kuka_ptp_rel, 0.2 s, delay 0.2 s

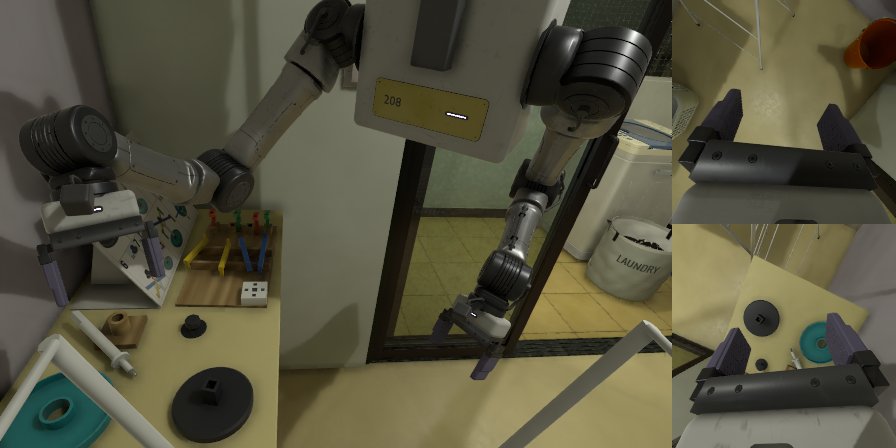R joints 38 14 -13 93 49 -104 132, 595 -171 315, 20 49 -85, 96 -28 6, 94. L joints -46 -6 0 131 7 -56 146, 196 198 69, 48 -12 -87, -42 -90 -11, 94. Torso joints 553. Base. Camera 753 244 645, -72 -44 -53, -56 82 8

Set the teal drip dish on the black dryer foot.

R: PTP_REL {A1 -1.11, A2 0.45, A3 0.41, A4 -1.51, A5 -0.89, A6 2.17, A7 -0.99}
R: GRIP(69.0)
L: PTP_REL {A1 -0.05, A2 -0.02, A3 -0.03, A4 0.00, A5 -0.02, A6 0.03, A7 0.00}
